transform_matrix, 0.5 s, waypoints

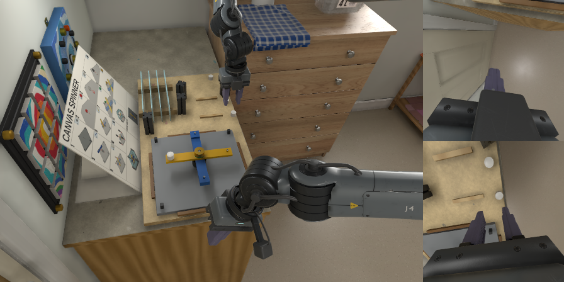R 125 -250 909, 0 0 -100, -100 1 0, 35. L 293 251 966, 38 0 -93, -93 1 -38, 0. Base. Camera 373 506 1572, -16 -65 -74, -98 19 4
right matrix: -0.006 -1.000 -0.005 0.125 -1.000 0.006 0.000 -0.250 0.000 0.005 -1.000 0.909; gripper: 0.035
left matrix: -0.005 -0.926 0.377 0.293 -1.000 0.006 0.001 0.251 -0.003 -0.377 -0.926 0.966; gripper: 0.000
base: 0.000 0.000 0.000

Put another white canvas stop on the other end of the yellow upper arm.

right matrix: -0.007 -1.000 -0.012 0.108 -1.000 0.007 0.000 -0.265 0.000 0.012 -1.000 0.863
left matrix: -0.005 -0.926 0.377 0.294 -1.000 0.006 0.002 0.252 -0.004 -0.377 -0.926 0.967
